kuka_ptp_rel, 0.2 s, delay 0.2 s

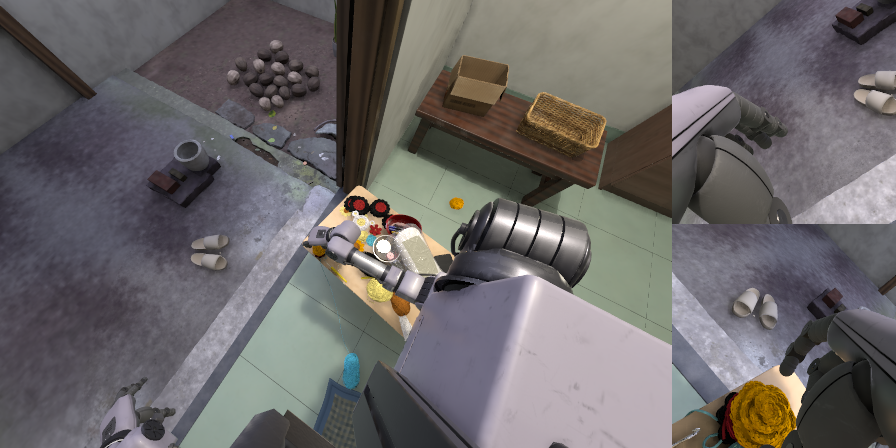R joints -15 -3 96 12 -46 -25, 376 -222 44, 0 0 -100, 95 30 0, 38, tips 15 10 115, 24 82 116, 5 44 74, -11 40 66, -27 37 60. L joints 0 24 106 20 -68 7, 487 386 216, 0 0 -100, -100 0 0, 96, tips 15 12 123, 26 -105 124, 5 -106 125, -16 -106 122, -40 -102 103. Torso joints 149. Camera 189 -48 936, 19 -31 -93, -85 -52 0

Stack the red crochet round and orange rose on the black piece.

R: PTP_REL {A1 -0.53, A2 -0.42, A3 3.13, A4 -0.66, A5 -2.60, A6 0.44}
R: GRIP(38.2)
L: PTP_REL {A1 -0.08, A2 0.04, A3 0.07, A4 0.01, A5 0.01, A6 0.04}
